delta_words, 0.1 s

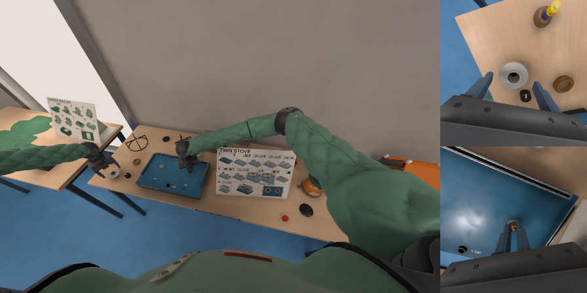R -180 783 483, 0 100 0, 94 0 35, 12. L -680 799 486, 1 100 1, 64 -1 76, 84. Base. Head -4 49. Camera 859, 0 76 66, 100 -1 0

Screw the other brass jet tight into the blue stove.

R left 1 away 1 cw 1 close 4 L right 0 tipaway 0 B500500500
